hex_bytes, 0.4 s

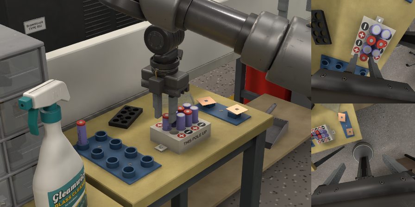R 341 372 1200, 0 100 0, 74 0 67, 110. L 13 600 1094, 0 100 0, 80 0 -60, 32. Camera 681, -1 46 89, 100 2 0

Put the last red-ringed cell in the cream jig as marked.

8008008008008008000007B07B77317FF8057E5B5B
